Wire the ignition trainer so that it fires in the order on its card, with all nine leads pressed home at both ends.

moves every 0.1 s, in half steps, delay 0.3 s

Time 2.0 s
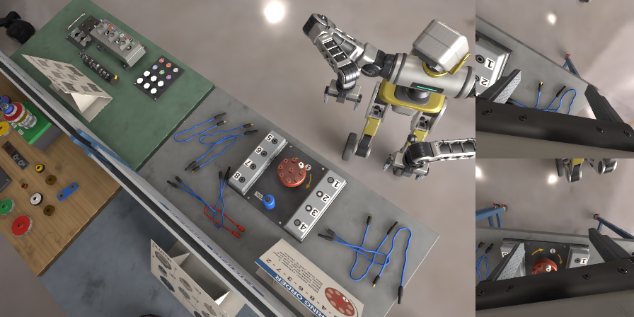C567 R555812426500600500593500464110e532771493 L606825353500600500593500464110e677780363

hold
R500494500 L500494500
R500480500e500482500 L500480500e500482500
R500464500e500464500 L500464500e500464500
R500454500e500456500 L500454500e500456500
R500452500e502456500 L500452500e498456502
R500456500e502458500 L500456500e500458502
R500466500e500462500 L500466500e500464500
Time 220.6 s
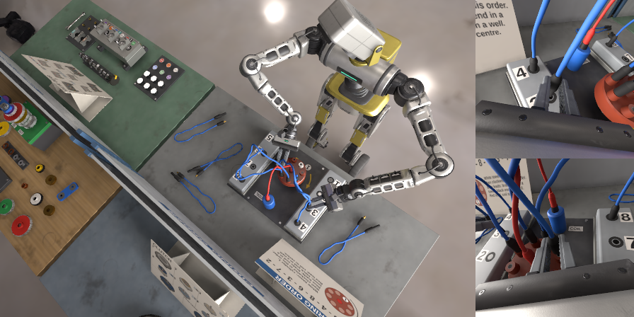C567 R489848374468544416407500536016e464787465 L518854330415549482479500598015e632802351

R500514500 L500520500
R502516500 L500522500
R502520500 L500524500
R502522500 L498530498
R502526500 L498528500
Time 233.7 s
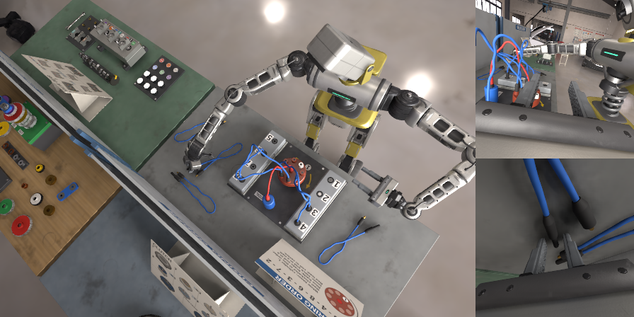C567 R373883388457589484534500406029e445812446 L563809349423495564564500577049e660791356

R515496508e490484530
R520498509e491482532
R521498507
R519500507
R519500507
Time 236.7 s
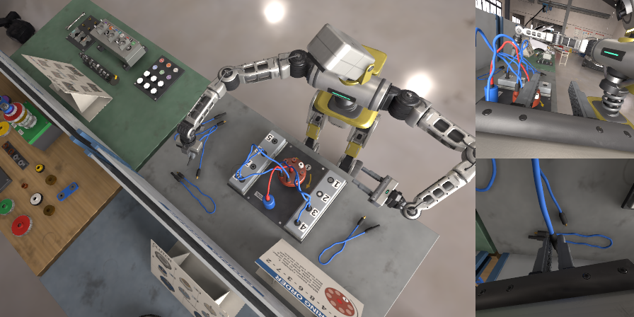C567 R387846391483597485593511466011e440794457 L563809349423495564564500577049e659791356

R511438504521444507500
R509434507519446507500e506464489
R509432507520448509500e507462493
R511432506520450509500e508466497
R511432506518452509500
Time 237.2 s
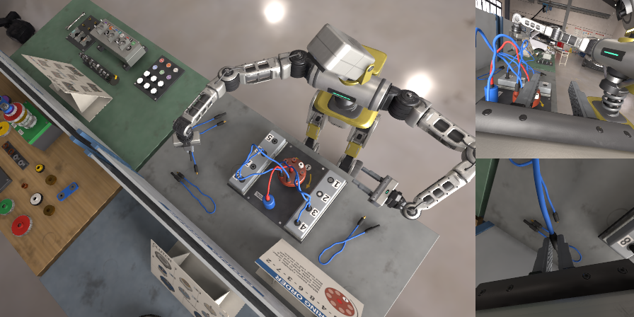C567 R390830392484599496596517521011e441787452 L563809349423495564564500577049e659791356

R509432507516454512500
R511432506514456512500
R511430506514458512500
R509430507514458514500
R511430504512460514500
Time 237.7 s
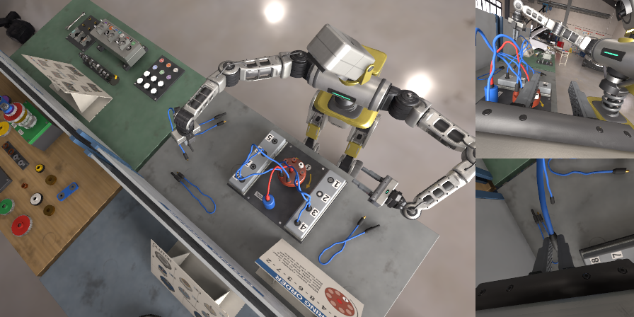C567 R393811394474597503574518565011e443778451 L563809349423495564564500577049e660791356

R511430504510462515500
R509430507510462515500e508468515
R509430507510462515500
R511428504508464515500
R511428504507464517500
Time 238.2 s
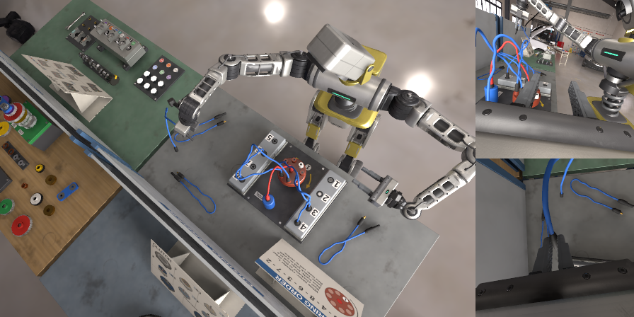C567 R396791395461592501541516590011e444770454 L563809349423495564564500577049e660791356

R511428504505464517500
R510428502505464517500
R510430502505464517500
R512430502503464518500
R512428502499464518500e508480523
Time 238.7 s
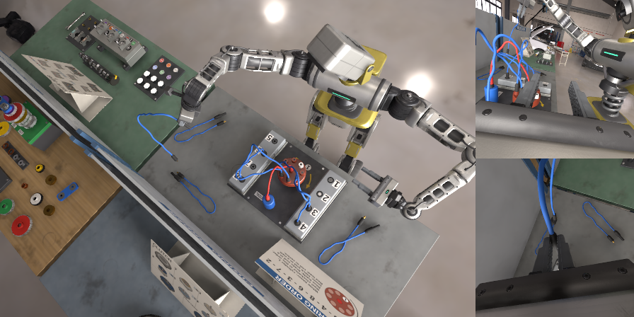C567 R398771397449585491504513599011e446763459 L563809349423495564564500577049e660791356

R512430502498464516500e509480521
R510442500498470514500e506486515
R508456499498478510500
R504476499499488506500
hold
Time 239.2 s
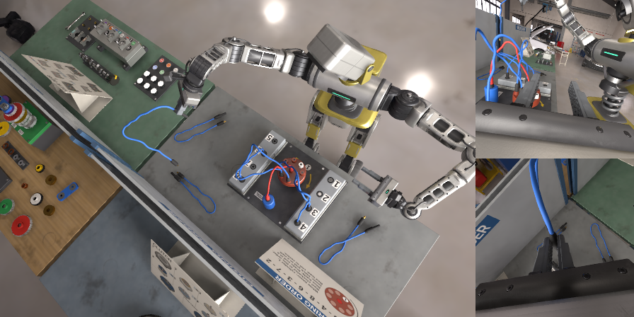C567 R402752398442576473468510594011e449758464 L563809349423495564564500577049e660791356

hold
hold
hold
hold
hold
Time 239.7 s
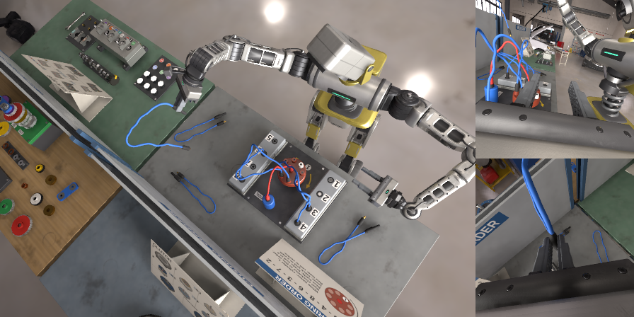C567 R403747397441574468461509592011e449757465 L563809349423495564564500577049e660791356

hold
hold
hold
hold
hold
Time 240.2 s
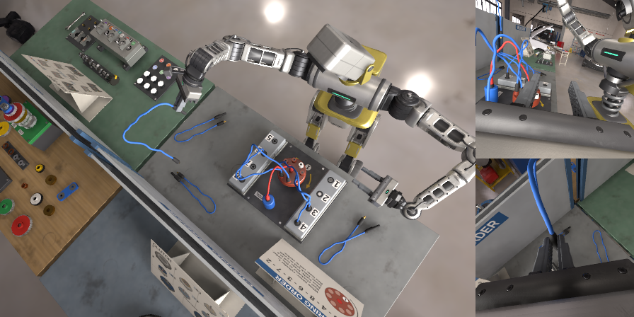C567 R403747397441574468461509592011e449757465 L563809349423495564564500577049e660791356

hold
hold
hold
hold
hold
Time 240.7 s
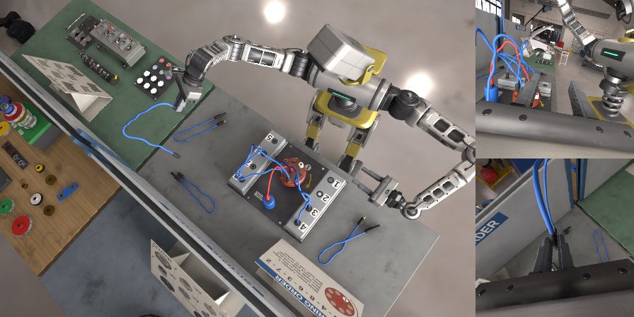C567 R403747397441574468461509592011e449757465 L563809349423495564564500577049e660791356

hold
hold
hold
hold
hold
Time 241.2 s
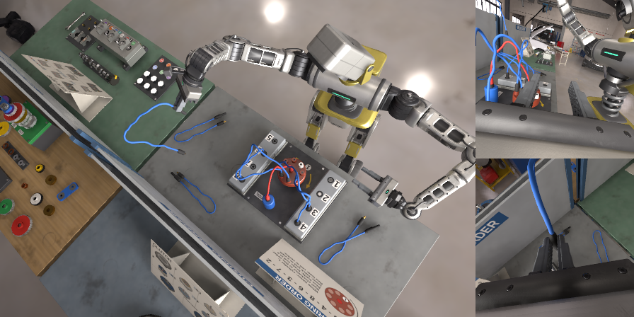C567 R403747397441574468461509592011e449757465 L563809349423495564564500577049e660791356

hold
hold
hold
hold
hold
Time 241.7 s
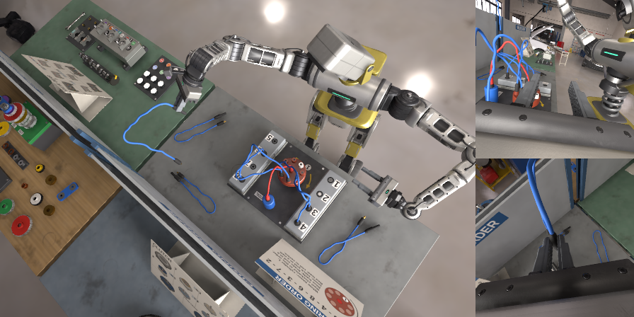C567 R403747397441574468461509592011e449757465 L563809349423495564564500577049e660791356

B498500498
B489500489
B474501474
R501496510 B461501460
B455502455
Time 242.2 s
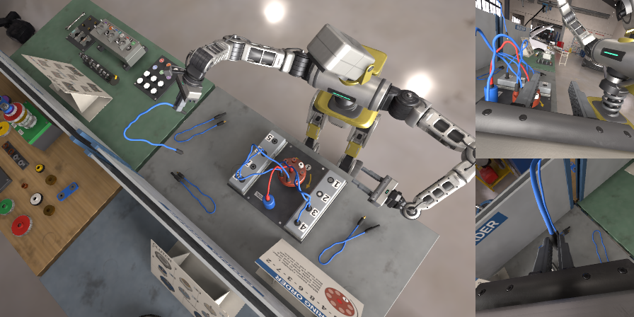C567 R403747399441574468462509592011e449757466 L562810350424495565565500576049e660791356

B460501460
B473501473
hold
R497504490
hold
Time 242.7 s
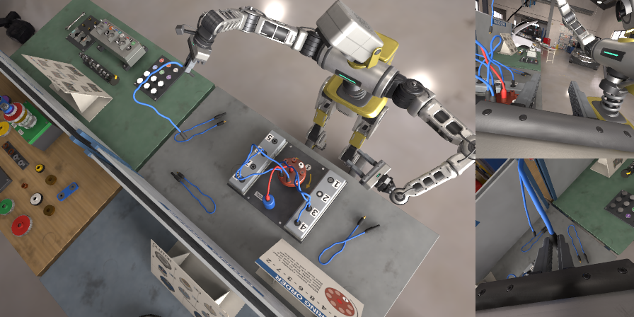C567 R409747441437574476475509596011e464757498 L560809369434495575575501566049e657791360

hold
hold
hold
hold
hold
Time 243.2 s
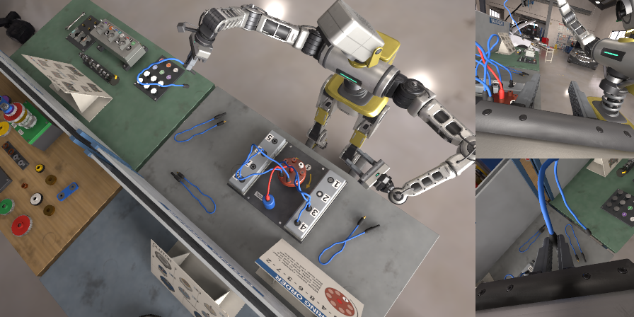C567 R409747442437574477476509597011e466757501 L560809369434495575575500566049e657791361

hold
hold
hold
hold
hold
